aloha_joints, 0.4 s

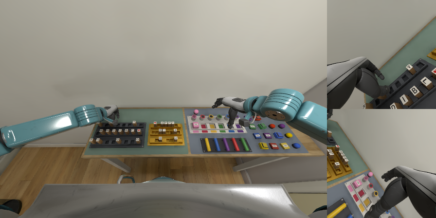R joints 27 70 -34 134 48 -66 39, 399 -272 202, 0 0 -100, 96 30 0, 96, tips 15 -12 123, 21 106 124, 4 106 125. L joints 49 61 -74 118 25 -62 70, 441 263 99, 0 0 -100, -100 -1 0, 11, tips 15 -28 124, 15 -65 126, 7 -44 74. Torso joints 396. Base. Head 0 53. Camera 115 0 624, 61 0 -80, 0 -100 0
[0.847, 1.067, -1.290, 2.068, 0.431, -1.083, 1.219, 0.12, 0.015, -0.028, 0.124, 0.015, -0.065, 0.126, 0.007, -0.044, 0.074, 0.467, 1.230, -0.590, 2.336, 0.837, -1.148, 0.677, 1.00, 0.015, -0.012, 0.123, 0.021, 0.106, 0.124, 0.004, 0.106, 0.125, 0.396, 0.000, 0.000, 0.000, 0.001, 0.920]

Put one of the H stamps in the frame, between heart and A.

[0.792, 1.150, -1.285, 1.930, 0.452, -0.864, 1.148, 0.12, 0.015, -0.028, 0.124, 0.015, -0.065, 0.126, 0.006, -0.044, 0.073, 0.468, 1.230, -0.590, 2.336, 0.837, -1.149, 0.677, 1.00, 0.015, -0.012, 0.123, 0.021, 0.106, 0.124, 0.004, 0.106, 0.125, 0.396, 0.000, 0.000, 0.000, 0.001, 0.920]
